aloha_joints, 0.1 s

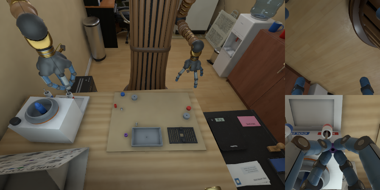R joints 76 97 -110 113 88 -68 -6, 562 -471 1002, 0 0 -100, 73 68 0, 13, tips 0 -16 178, 17 0 178, 0 17 178, -16 0 178. L joints 1 -46 9 138 0 -92 95, 200 322 752, 0 11 -99, 20 -97 -10, 195, tips 0 110 179, 110 0 179, 0 -110 179, -110 0 179. Torso joints 421. Base. Camera 1036 -111 1492, -65 4 -76, 1 100 4
[0.011, -0.797, 0.149, 2.402, 0.003, -1.600, 1.661, 1.00, 0.000, 0.110, 0.179, 0.110, 0.000, 0.179, 0.000, -0.110, 0.179, -0.110, 0.000, 0.179, 1.324, 1.689, -1.928, 1.975, 1.538, -1.195, -0.111, 0.07, 0.000, -0.016, 0.178, 0.017, 0.000, 0.178, 0.000, 0.017, 0.178, -0.016, 0.000, 0.178, 0.421, 0.000, 0.000, 0.000]

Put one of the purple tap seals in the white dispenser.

[0.011, -0.796, 0.149, 2.402, 0.002, -1.601, 1.661, 1.00, 0.000, 0.110, 0.179, 0.110, 0.000, 0.179, 0.000, -0.110, 0.179, -0.110, 0.000, 0.179, 1.349, 1.681, -1.935, 1.966, 1.533, -1.194, -0.137, 0.00, 0.000, -0.011, 0.175, 0.009, -0.002, 0.174, 0.002, 0.009, 0.174, -0.006, 0.000, 0.173, 0.421, 0.000, 0.000, 0.000]
